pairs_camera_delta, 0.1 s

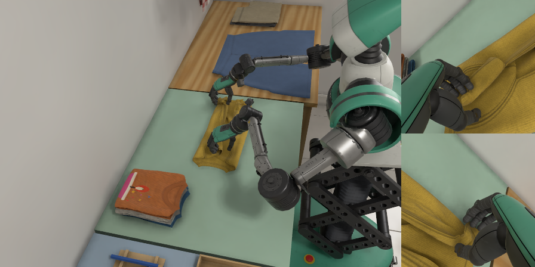R 94 -140 1657, 5 72 69, -99 -7 14, 38, tips 15 20 124, 21 73 125, 4 73 126, -13 73 122, -28 73 109. L 86 53 1450, 6 72 69, 97 13 -22, 34, tips 15 -23 124, 21 -71 126, 4 -71 125, -12 -72 122, -28 -74 110. Base. Camera 1067, -6 -73 -68

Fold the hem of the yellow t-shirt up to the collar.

R: position x=+3 y=+0 z=+0 rotation rx=-0.4 ry=+0.2 rz=-0.2 grip=-1 thumb thumb_x=+0 thumb_y=+0 thumb_z=+0 index index_x=+0 index_y=+0 index_z=+0 middle middle_x=+0 middle_y=+1 middle_z=+0 ring ring_x=+0 ring_y=+1 ring_z=+0 little little_x=+1 little_y=+2 little_z=+0 | L: position x=+3 y=+0 z=+0 grip=+2 thumb thumb_x=+0 thumb_y=+1 thumb_z=+0 index index_x=+0 index_y=-1 index_z=+0 middle middle_x=+0 middle_y=-2 middle_z=+0 ring ring_x=+0 ring_y=+0 ring_z=+0 little little_x=+0 little_y=-1 little_z=+0
